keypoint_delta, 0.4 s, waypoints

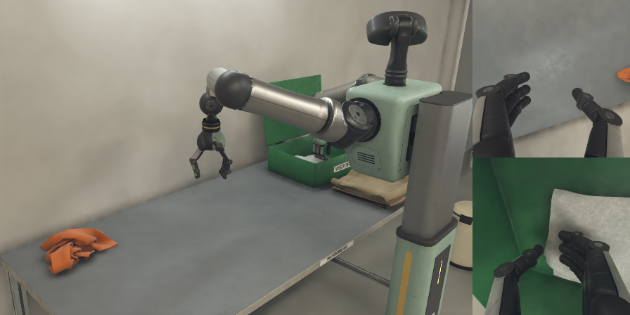R 459 768 2206, 27 93 27, -70 38 -61, 25, tips 0 -22 145, 23 20 147, 0 20 146, -23 20 147. L -75 570 1438, -1 100 -1, -96 -1 -27, 69, tips 0 44 145, 23 -42 146, 0 -42 147, -23 -42 147. Base. Camera 814, 1 34 94, 100 -2 0

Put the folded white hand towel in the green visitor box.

R494501507503498503497502497t500500500i500502500m500501500r500501500 L500500500496500499504500501t500500500i500500500m500500500r500500500 B500500500
